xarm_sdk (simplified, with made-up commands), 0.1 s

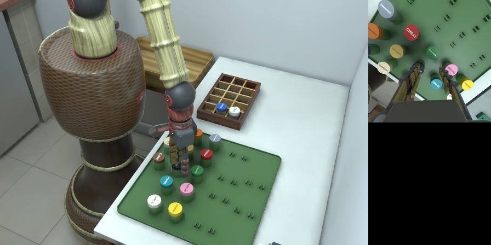R 481 -284 829, 1 0 -100, 66 -75 1, 56. Camera 763 -1011 1702, -26 70 -66, 94 35 0
arm.set_servo_cartesian([481.2, -283.6, 828.6, 179.6, -0.2, 41.4])
arm.set_gripper_position(358)

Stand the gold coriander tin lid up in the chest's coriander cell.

arm.set_servo_cartesian([462.7, -259.2, 828.2, 180.0, -0.3, 41.4])
